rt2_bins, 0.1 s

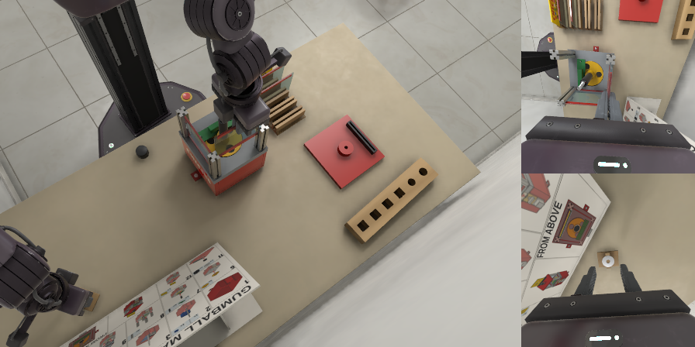R 513 -456 868, 0 0 -100, -85 -53 0, 44. L 495 -1 1089, 0 1 -100, 100 -8 0, 2. Base. Camera 767 -237 1783, -23 27 -93, 64 77 7

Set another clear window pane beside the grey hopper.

0 128 128 128 128 128 128 152 129 128 115 128 128 128 255 128 128 128
